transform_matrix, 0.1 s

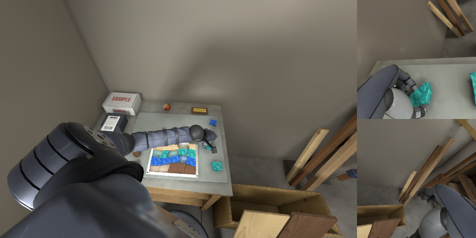R 487 -363 438, 0 0 -100, 100 0 0, 96, tips 15 -12 123, 21 106 124, 4 106 125, -13 107 122, -28 104 102. L 521 174 33, 0 0 -100, -97 23 0, 17, tips 15 -24 124, 15 -68 125, 7 -43 70, -10 -40 62, -21 -39 56. Head 40 50. Camera 109 49 736, 49 41 -77, 64 -77 0
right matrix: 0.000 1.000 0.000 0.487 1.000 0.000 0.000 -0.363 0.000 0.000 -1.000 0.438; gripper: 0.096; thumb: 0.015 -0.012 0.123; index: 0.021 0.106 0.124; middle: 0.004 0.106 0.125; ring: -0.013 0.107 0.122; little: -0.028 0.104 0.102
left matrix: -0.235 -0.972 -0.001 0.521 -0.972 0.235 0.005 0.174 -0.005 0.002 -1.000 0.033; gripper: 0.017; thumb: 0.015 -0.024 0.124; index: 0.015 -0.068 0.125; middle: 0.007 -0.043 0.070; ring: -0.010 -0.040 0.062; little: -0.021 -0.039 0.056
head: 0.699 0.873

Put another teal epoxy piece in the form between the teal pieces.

left matrix: -0.235 -0.972 0.000 0.521 -0.972 0.235 0.005 0.175 -0.005 0.001 -1.000 0.047; gripper: 0.002; thumb: 0.016 -0.044 0.119; index: 0.017 -0.049 0.119; middle: 0.007 -0.043 0.068; ring: -0.010 -0.040 0.060; little: -0.020 -0.040 0.055
